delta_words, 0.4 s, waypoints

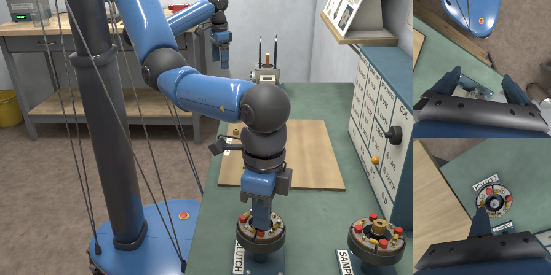R 76 455 504, 0 100 0, 39 0 92, 0. L 31 438 1408, 0 100 0, -30 0 95, 94. Base. Camera 593, -2 48 88, 100 5 0

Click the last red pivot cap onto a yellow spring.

R right 8 up 4 away 75 ccw 11 open 24 L right 0 B500500500
